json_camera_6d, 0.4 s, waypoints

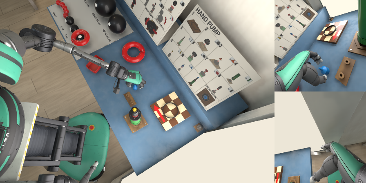R -164 355 745, 57 -27 77, 13 96 24, 96, tips 15 -12 123, 21 106 124, 4 106 125, -13 107 122, -28 104 102. L -12 -33 1030, 0 31 95, -100 -1 0, 45, tips 15 -17 124, 24 -76 125, 6 -77 125, -10 -40 66, -22 -39 59. Camera 1759, 0 -31 -95
{"right": {"position": [-0.164, 0.355, 0.745], "rotation": [0.809, 0.038, -0.586, 0.132, 0.961, 0.244], "gripper": 0.096, "thumb": [0.015, -0.012, 0.123], "index": [0.021, 0.106, 0.124], "middle": [0.004, 0.106, 0.125], "ring": [-0.013, 0.107, 0.122], "little": [-0.028, 0.104, 0.102]}, "left": {"position": [-0.012, -0.033, 1.030], "rotation": [-0.007, 0.952, -0.305, -1.000, -0.007, 0.002], "gripper": 0.045, "thumb": [0.015, -0.017, 0.124], "index": [0.024, -0.076, 0.125], "middle": [0.006, -0.077, 0.125], "ring": [-0.010, -0.040, 0.066], "little": [-0.022, -0.039, 0.059]}}

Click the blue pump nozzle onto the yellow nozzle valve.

{"right": {"position": [-0.163, 0.355, 0.745], "rotation": [0.808, 0.039, -0.587, 0.130, 0.961, 0.242], "gripper": 0.096, "thumb": [0.015, -0.012, 0.123], "index": [0.021, 0.106, 0.124], "middle": [0.004, 0.106, 0.125], "ring": [-0.013, 0.107, 0.122], "little": [-0.028, 0.104, 0.102]}, "left": {"position": [-0.012, -0.025, 1.054], "rotation": [-0.007, 0.953, -0.304, -1.000, -0.006, 0.004], "gripper": 0.033, "thumb": [0.015, -0.022, 0.124], "index": [0.024, -0.070, 0.125], "middle": [0.006, -0.069, 0.125], "ring": [-0.010, -0.041, 0.065], "little": [-0.021, -0.039, 0.059]}}
